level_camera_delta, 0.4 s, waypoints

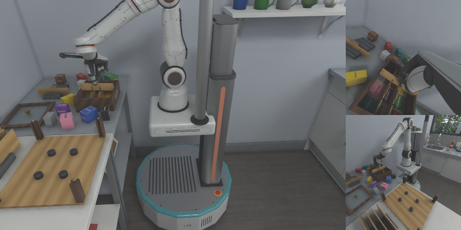R -434 536 1153, -7 99 10, -8 -10 99, 0, tips 21 56 176, 34 76 177, 9 75 178, -14 61 79, -31 60 72. Base. Camera 1441, -1 55 83, 100 1 0

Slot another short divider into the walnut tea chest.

R500508500t502521492i498491496m499486493r500500500l501499501 B500500500
